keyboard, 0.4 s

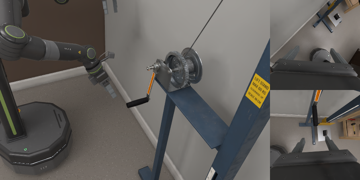R -62 797 862, 48 87 -9, 42 -32 -85, 71. L -102 735 1510, 17 90 -40, -41 -31 -86, 110. Camera 1773, 4 67 74, 100 -6 0

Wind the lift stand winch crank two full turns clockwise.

esc
